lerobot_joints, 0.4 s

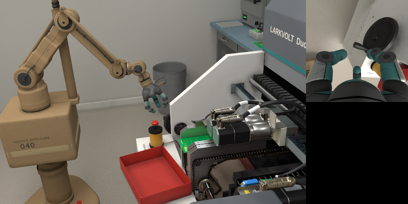R joints -79 43 139 -10 67 83, 191 635 109, 23 35 -91, 97 -8 22, 51, tips 0 -36 119, 31 18 120, -31 18 120. Torso joints 100. Camera 1712 446 844, -90 10 -42, 14 99 -7
{"j1.pos": -78.8, "j2.pos": 43.2, "j3.pos": 139.2, "j4.pos": -10.2, "j5.pos": 67.0, "j6.pos": 83.5, "grip.pos": 39, "thumb_x.pos": 0.0, "thumb_y.pos": -36.1, "thumb_z.pos": 119.2, "index_x.pos": 31.2, "index_y.pos": 18.0, "index_z.pos": 119.9, "middle_x.pos": -31.2, "middle_y.pos": 18.0, "middle_z.pos": 119.9, "t1.pos": 99.8}

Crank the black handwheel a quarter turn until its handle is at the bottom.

{"j1.pos": -78.3, "j2.pos": 48.9, "j3.pos": 141.2, "j4.pos": -9.9, "j5.pos": 66.9, "j6.pos": 82.8, "grip.pos": 23, "thumb_x.pos": 0.0, "thumb_y.pos": -24.8, "thumb_z.pos": 119.2, "index_x.pos": 19.9, "index_y.pos": 11.8, "index_z.pos": 119.1, "middle_x.pos": -19.9, "middle_y.pos": 11.8, "middle_z.pos": 119.1, "t1.pos": 99.7}
